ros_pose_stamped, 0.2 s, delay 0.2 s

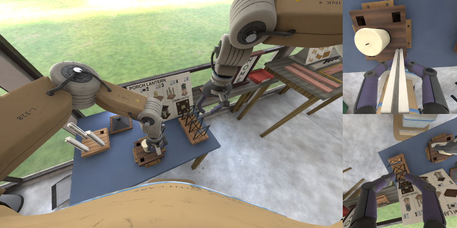R 384 -141 345, 0 0 -100, 0 100 0, 19, tips 0 -18 146, 0 18 146. L 307 78 108, -1 1 -100, 37 -93 -1, 14, tips 0 14 145, 0 -17 146. Base. Camera 91 1 710, 60 2 -80, 3 -100 0
right_pose: {position: {x: 0.3836, y: -0.1407, z: 0.3450}, orientation: {x: 0.000, y: -1.000, z: 0.001, w: 0.001}}
right_gripper: {position: 0.0193}
right_thumb: {thumb_x: 0.0000, thumb_y: -0.0184, thumb_z: 0.1458}
right_index: {index_x: 0.0000, index_y: 0.0176, index_z: 0.1464}
left_pose: {position: {x: 0.3072, y: 0.0780, z: 0.1084}, orientation: {x: -0.982, y: -0.188, z: 0.004, w: 0.006}}
left_gripper: {position: 0.0145}
left_thumb: {thumb_x: 0.0000, thumb_y: 0.0140, thumb_z: 0.1451}
left_index: {index_x: 0.0000, index_y: -0.0171, index_z: 0.1458}
base: {forward: 0.0000, left: 0.0000, turn_left: 0.000}

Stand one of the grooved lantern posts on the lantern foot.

right_pose: {position: {x: 0.3832, y: -0.1408, z: 0.3452}, orientation: {x: 0.000, y: -1.000, z: 0.001, w: 0.001}}
right_gripper: {position: 0.0198}
right_thumb: {thumb_x: 0.0000, thumb_y: -0.0186, thumb_z: 0.1459}
right_index: {index_x: 0.0000, index_y: 0.0180, index_z: 0.1465}
left_pose: {position: {x: 0.3069, y: 0.0785, z: 0.0894}, orientation: {x: -0.982, y: -0.188, z: 0.004, w: 0.006}}
left_gripper: {position: 0.0003}
left_thumb: {thumb_x: 0.0000, thumb_y: -0.0010, thumb_z: 0.1380}
left_index: {index_x: 0.0000, index_y: 0.0064, index_z: 0.1347}
